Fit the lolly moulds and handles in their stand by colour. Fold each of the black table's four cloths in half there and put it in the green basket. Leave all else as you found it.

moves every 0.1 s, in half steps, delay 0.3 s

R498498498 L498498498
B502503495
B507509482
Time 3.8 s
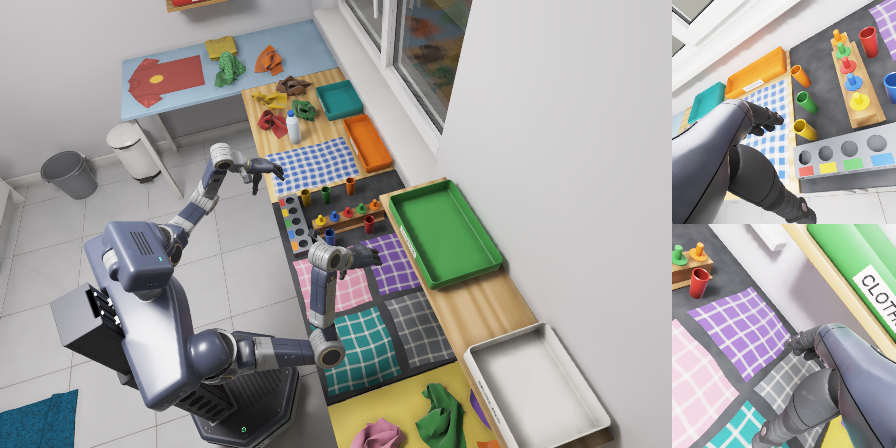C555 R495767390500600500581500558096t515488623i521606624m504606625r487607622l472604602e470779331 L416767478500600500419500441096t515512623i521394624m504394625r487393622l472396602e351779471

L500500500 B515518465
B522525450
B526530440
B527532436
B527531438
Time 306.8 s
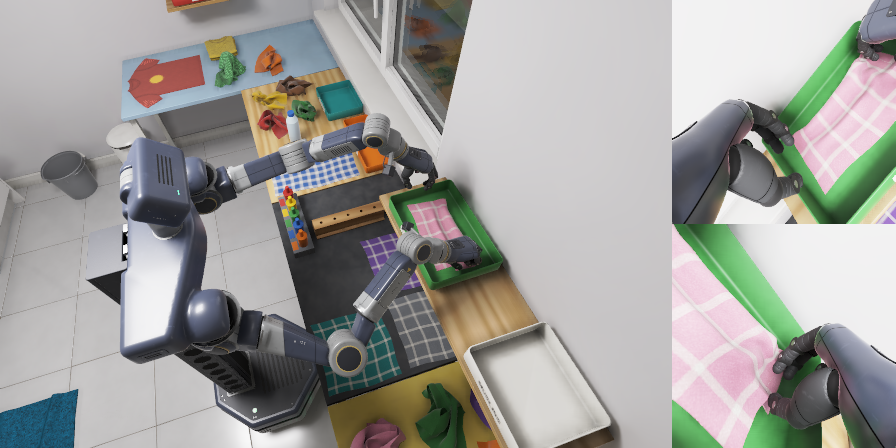C555 R571744378536593491585472544019t514530624i524564625m506565625r490540565l479539559e485732313 L541718430506600502400506505031t515476625i524430625m506430625r490460566l478461559e451710456

R494500496508502496500t500492502m500501500
R496500496508500496500t500492502
R496502498506500496500
Rt501493501
hold
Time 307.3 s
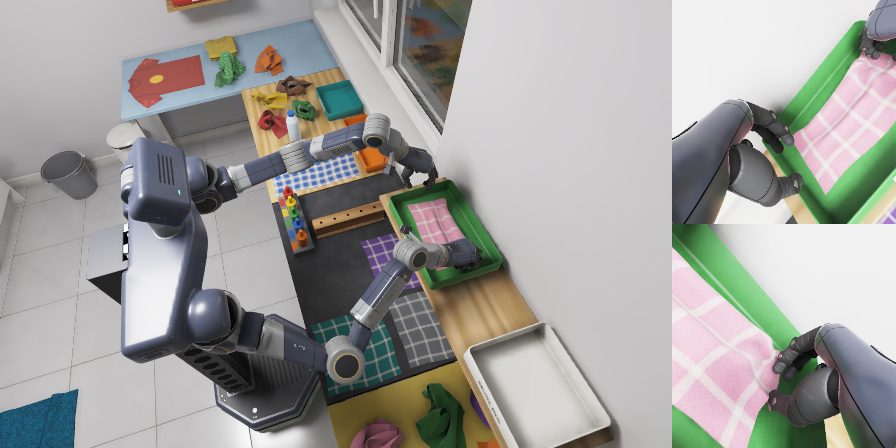C555 R571744378541591498584463540017t515532623i524565625m506565625r490540566l478539559e483737311 L541718430506600502400506505031t515476625i524430625m506430625r490460566l478461559e451710456

Rt501493501
Rt501493501
R496504498t501492501
R494504496496502502500
R492506494494502502500t501492502
R492506496494502502500
R490506494496502502500
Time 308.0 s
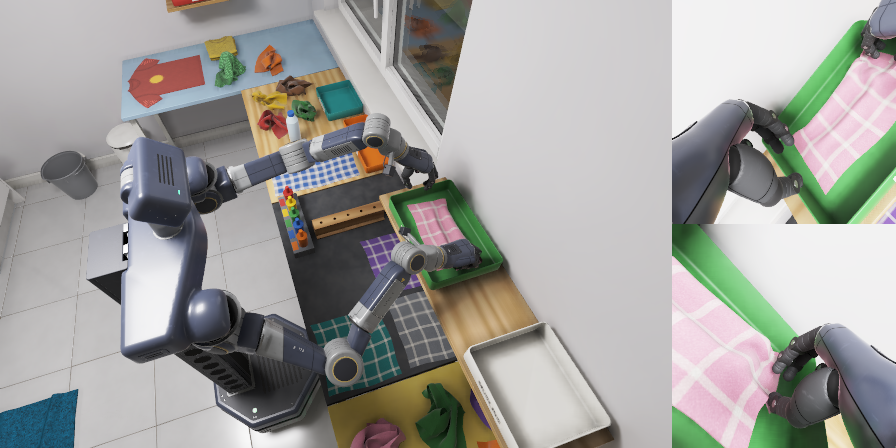C555 R571743378543590500583460539020t515529624i524565625m506565625r490540566l478539559e482738310 L541718430506600502400506505031t515476625i524430625m506430625r490460566l478461559e451710456

R490506494496502502500
R490506494494502504500
R488506495494502504500
R488506495496502506500t501492501i500501500m500501500
R486506495498502506500t501491501
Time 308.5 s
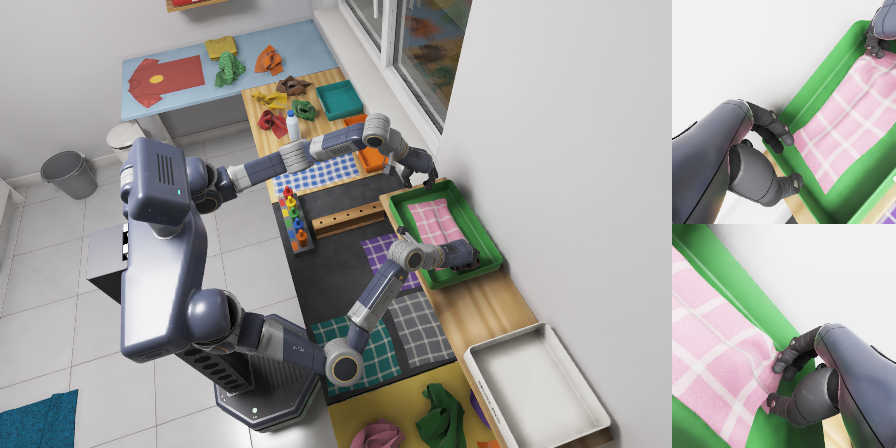C555 R569743377541591496585463539021t515529625i524565625m506565625r490540566l478539559e483737310 L541718430506600502400506505031t515476625i524430625m506430625r490460566l478461559e451710456

R486506497498502506500m500501500e502494498
R486506497498502506500t501491501m500501500
R486506497498500506500t501490501i500501500m500501500
R486506497498500506500
R486508495496502506500t502491501i500501500m500501500
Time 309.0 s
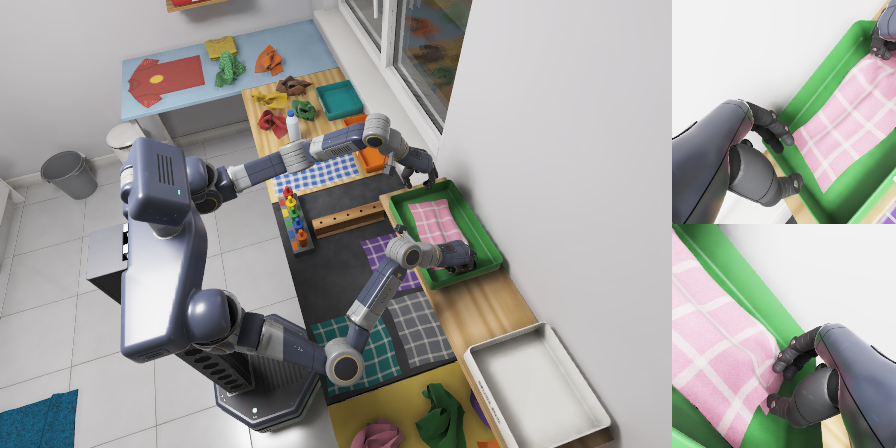C555 R566743376538592493586468539023t515528624i524566625m506566625r490540566l478539559e483736309 L541718430506600502400506505031t515476625i524430625m506430625r490460566l478461559e451710456

R486508495496502508500
R488506499
R492506498
hold
hold
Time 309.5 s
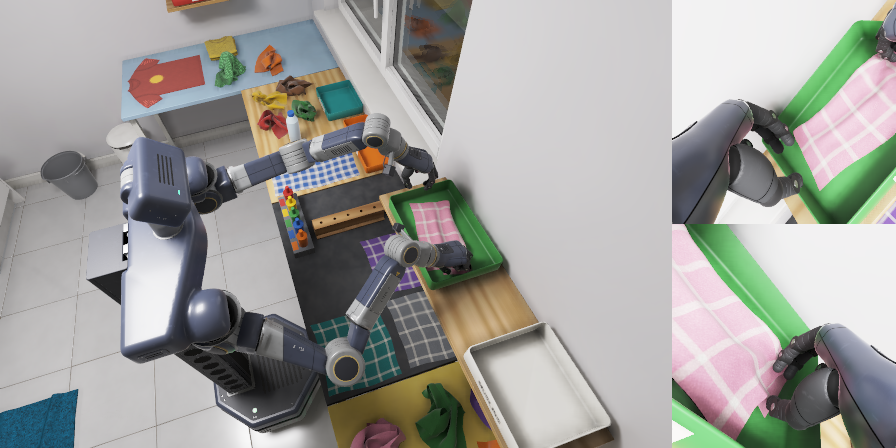C555 R563743375533594491588473538026t514526624i524567625m506567625r490540566l478539559e483735309 L541718430506600502400506505031t515476625i524430625m506430625r490460566l478461559e451710456

R496508500498498504500t503494501
R496508500494496506500t502497500m500499500
R498508502492494506500t502498500m500499500
R498508502492494506500t501499500
R498506500494496506500t501507499i499497499m500497499r500500499
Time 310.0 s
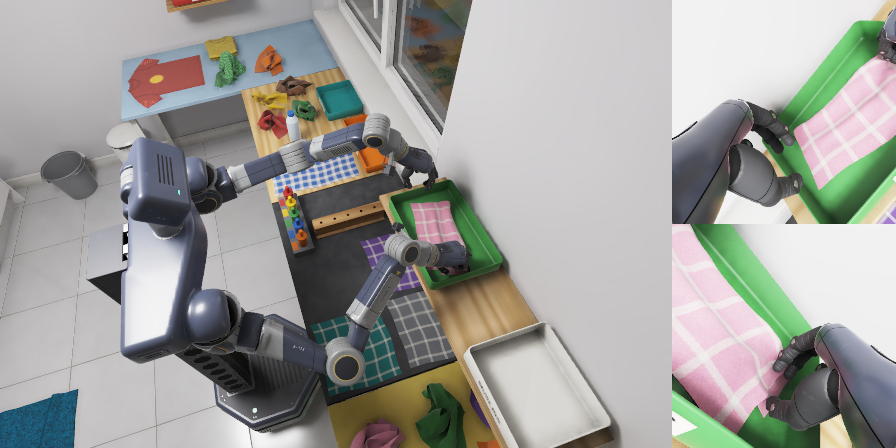C555 R562743375531595490588475540026t514525624i524567625m506567625r490540566l478539559e484735309 L541718430506600502400506505031t515476625i524430625m506430625r490460566l478461559e451710456

R498506500494494506500t502515496i499493498m500493497r500500497l501501498
R498506502494494506500t503521494i499489497m500490496
R498502502492494506500t502515495i499492498r500500497l501501497
R498498502492496506500t500501500i500499500m500499500r500500497
R496498502494496504500t498482506i501510503m500510504r500500502l500500502
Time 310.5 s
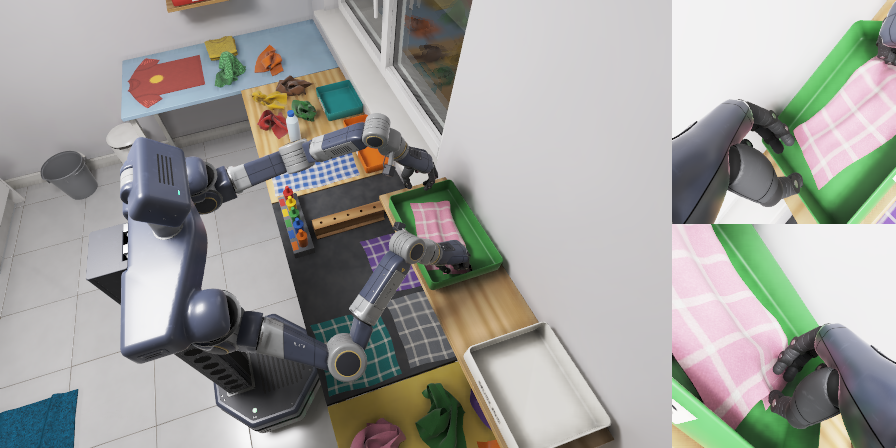C555 R562745375525596485587484546006t516539621i523560623m506560623r490540564l479540558e485732312 L541718430506600502400506505031t515476625i524430625m506430625r490460566l478461559e451710456

R496498500498498502500r500500502l500499503
R498500500500502502500t499485503i501511502m500509502
R502502500500504502500t500490501r500500502
R502504500500504502500t500491501i500502500
R500504498500504502500t501491501m500501500
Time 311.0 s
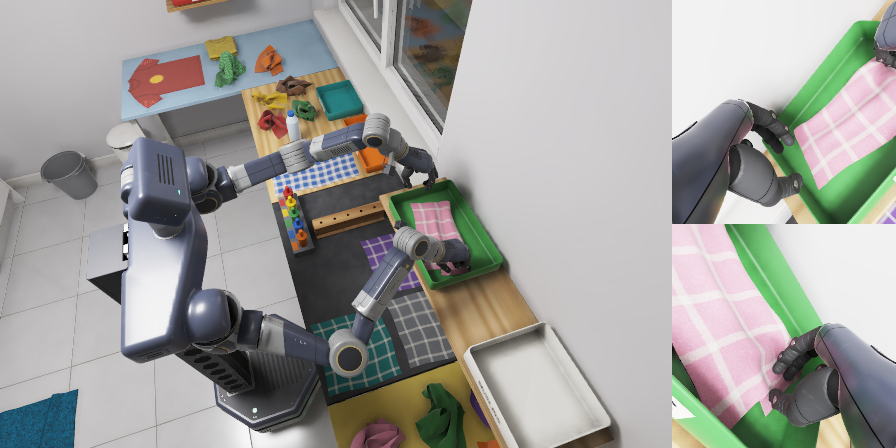C555 R562745375522596482587489549018t515532624i524566625m506566625r490540564l479539559e486730313 L541718430506600502400506505031t515476625i524430625m506430625r490460566l478461559e451710456

R500504498500506502500t501490501i500501500m500502500
R500504498502506502500t501490501i500501500
R500504498t501490501i500502500m500503500
R500504498500504502500t502491501m500502500
R500504498500504502500t502492501i500502500m500502500
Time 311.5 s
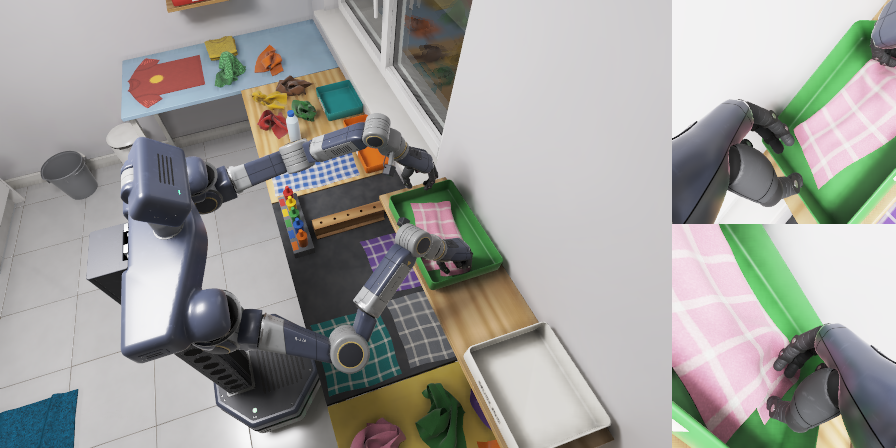C555 R563744376520596482589490545030t514524624i524570625m506569625r490540566l479539559e486728315 L541718430506600502400506505031t515476625i524430625m506430625r490460566l478461559e451710456

R500506498500504500500
R500506498500506500500t503494501i500502500m500502500
R500506498500506502500
R502506498502504502500t503494501i500502500m500502500
R500506498502504502500
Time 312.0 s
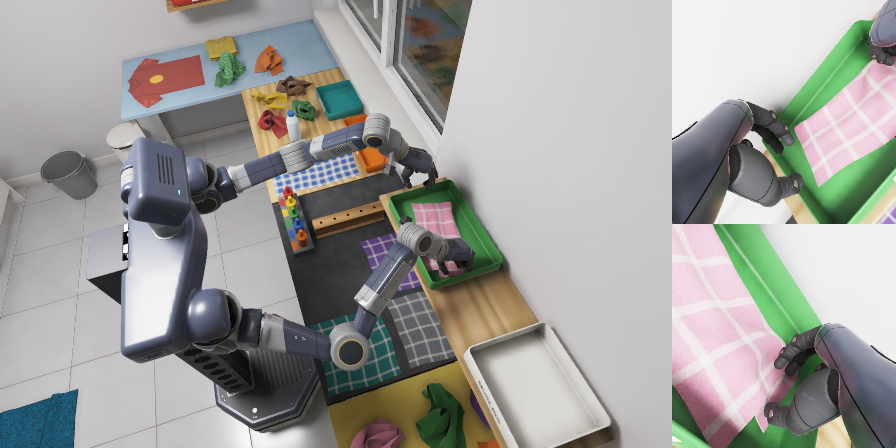C555 R563744376518597481590491542038t514518624i524572625m506572625r490540566l479539559e487728316 L541718430506600502400506505031t515476625i524430625m506430625r490460566l478461559e451710456

R500506498t503495500i500502500m500502500
R500506498500504500500i500502500
R500506498500506500500t503495500i500503500m500502500
R500506500502506502500t503496500i500502500
R500506500t503496500i500502500m500502500
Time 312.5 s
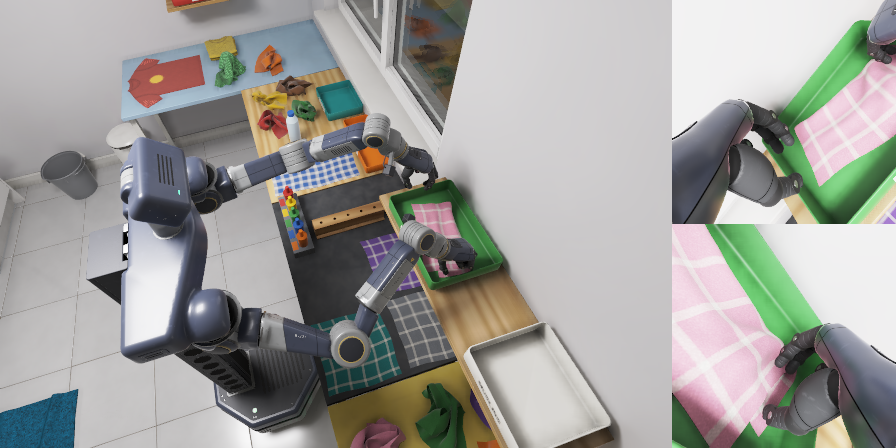C555 R564744376516597482592492539044t515516625i524574625m506575625r490540566l479539559e487727317 L541718430506600502400506505031t515476625i524430625m506430625r490460566l478461559e451710456

R500506500500504502500
Rt503497500i500502500m500502500
R500506500502504500500
R500504498502506500500t503497500i500502500m500502500
R500504500i500502500m500502500
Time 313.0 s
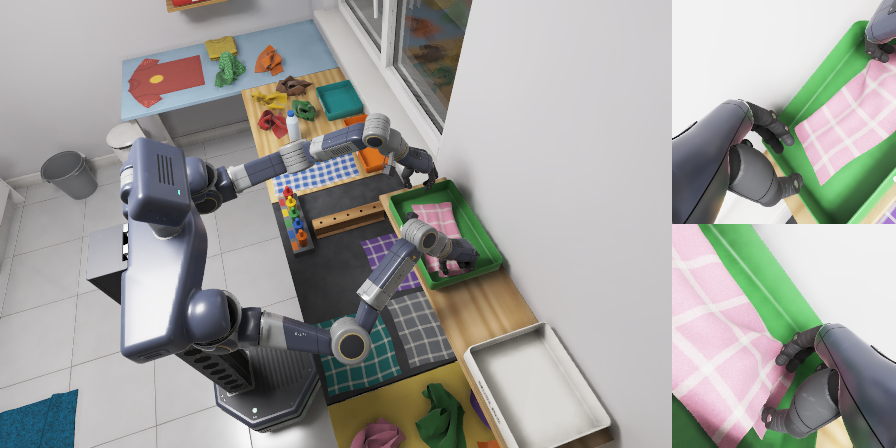C555 R565744375514597481593494535049t515513624i524577625m506577625r490540566l479539559e487726319 L541718430506600502400506505031t515476625i524430625m506430625r490460566l478461559e451710456

R500506500500504502500t504497501i500503500m500503500
R500504500500506502500m500502500
R500504500i500504500m500502500
R502506500502504500500
R502506500502504500500i500503500
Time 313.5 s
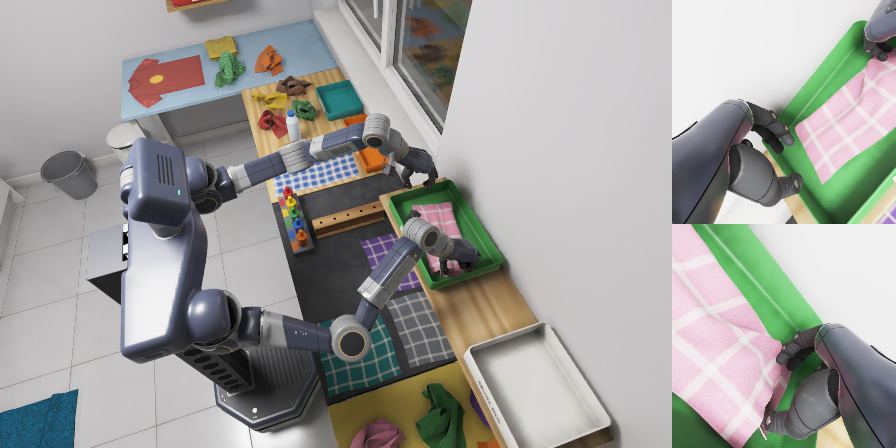C555 R566744375512598481595495531053t515511624i524579625m506580625r490540566l479539559e488725320 L541718430506600502400506505031t515476625i524430625m506430625r490460566l478461559e451710456

Rm500501500
R498506500500502500500t501506500i500497500m500497500
Rt501518498i499490499m500491498r500500498l500500498
Rt502529495i499485498m499486497r500500497
Rt502528494i499485498m499486497l501500497
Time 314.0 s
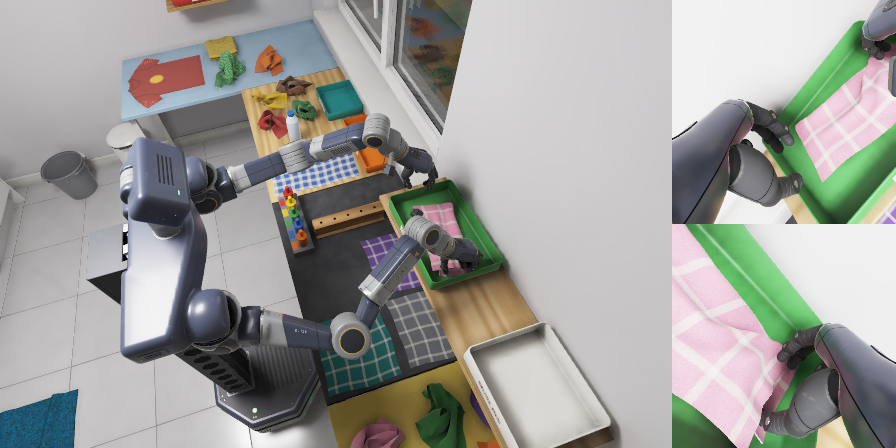C555 R566744376511598481596495529058t515509625i524583625m506581625r490540566l479539559e488724321 L541718430506600502400506505031t515476625i524430625m506430625r490460566l478461559e451710456

Rt501516496i499489498m500490498r500500497
Rt500503500i500494500m500494500r500500497l501501497
Rt499495503m500498502
Rt499493503r500500497l500500498
Rt499494502i501499501r500500497l500500498
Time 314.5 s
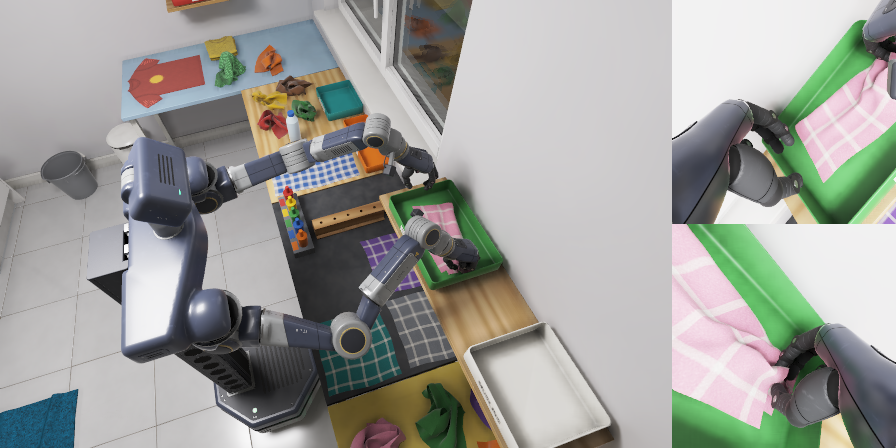C555 R566745376510598481596495528010t517539620i522565623m506564622r490540562l479539556e488724322 L541718430506600502400506505031t515476625i524430625m506430625r490460566l478461559e451710456

Rm500499501r500501498
Rt500496501l500501499
Rr499502501l500501501
Rr499501502l500500502
Rt500497501r499500503l500500503
Rr500500503l500499503
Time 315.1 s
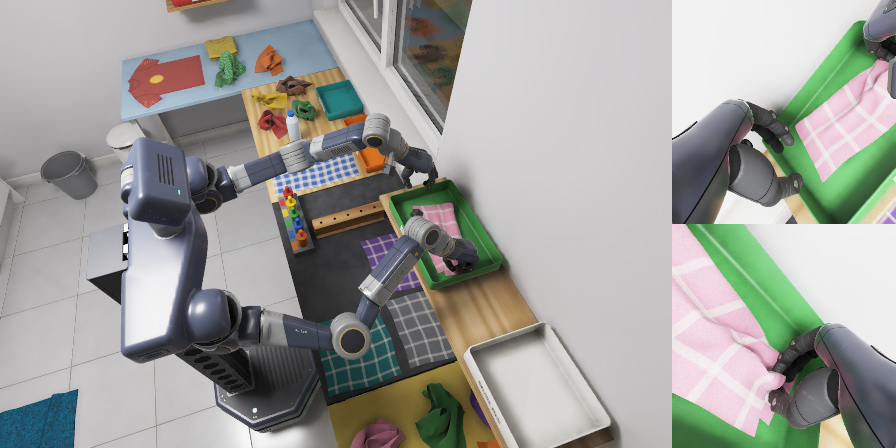C555 R566745376511598482596495528016t515532623i523563624m506563625r491540558l479540553e488724321 L541718430506600502400506505031t515476625i524430625m506430625r490460566l478461559e451710456

Ri500501501r500500503
Rr500500502
Rl501500501
Rm501500500r500500501
Rm501501500l500500501
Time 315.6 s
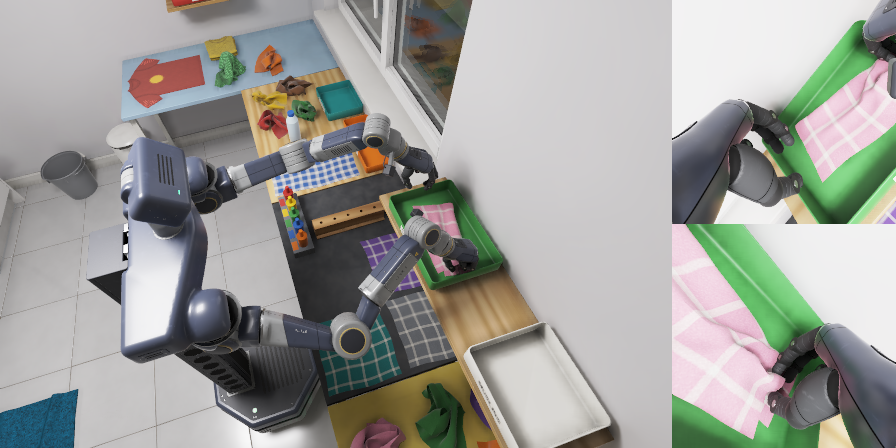C555 R566745376511598482596495528018t515530624i523563625m506562625r490541563l478539557e488724321 L541718430506600502400506505031t515476625i524430625m506430625r490460566l478461559e451710456

Rt500496500i500504500m500504500r500500502l500500502
Rt500495501i500507501m500507501
Rt500494501
Ri501506500r500499501
Rt501495501i501505500
R498504498t501495501
Rt501494501i500503500m500501500
Rt501490501i500506500m500505500
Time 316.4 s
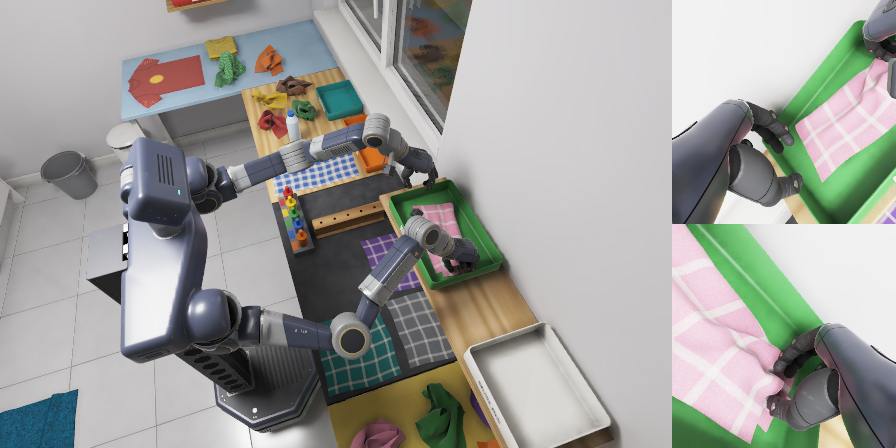C555 R566745376511598482596495528027t514526624i523568626m506569626r490541565l479539559e488724322 L541718430506600502400506505031t515476625i524430625m506430625r490460566l478461559e451710456

Rt502489500i500504500
Rt502489500i500501500
hold
Rt503490500i500503500m500504500
Rt503491500i500503500
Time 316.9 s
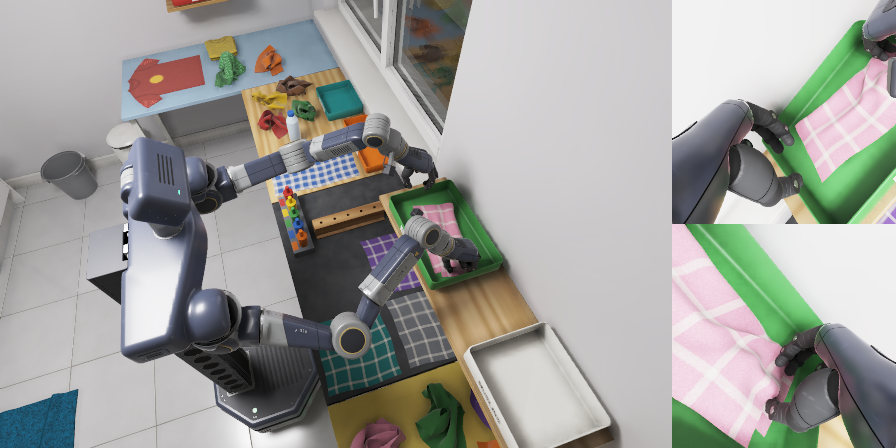C555 R566745376511598481596495528040t514520624i524576625m506574626r490540566l479539559e488724322 L541718430506600502400506505031t515476625i524430625m506430625r490460566l478461559e451710456

Rt503491500
Ri500502500m500502500
Rt502492500i500505500m500505500
hold
hold
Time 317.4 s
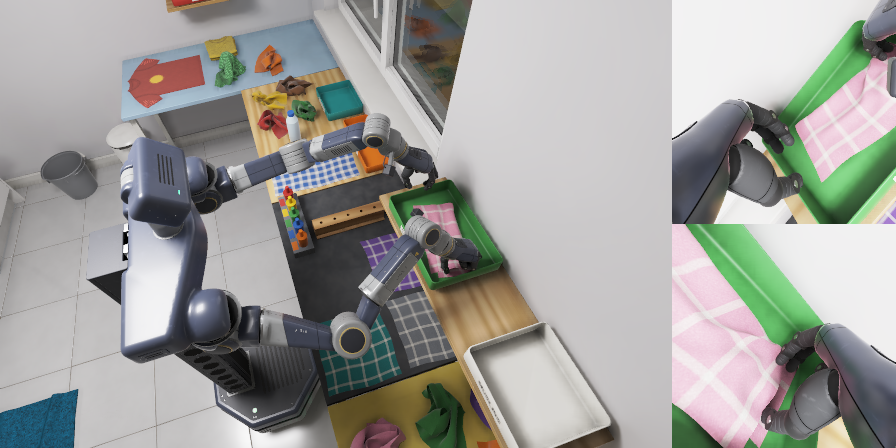C555 R566745376510598481596495528051t515511624i524578625m506578626r490540566l479539559e488724322 L541718430506600502400506505031t515476625i524430625m506430625r490460566l478461559e451710456

Rt502495500i500503500m500503499
Rt502495500i500503500m500504499
Rm500503500
Rt502494500i500504500m500504500
hold
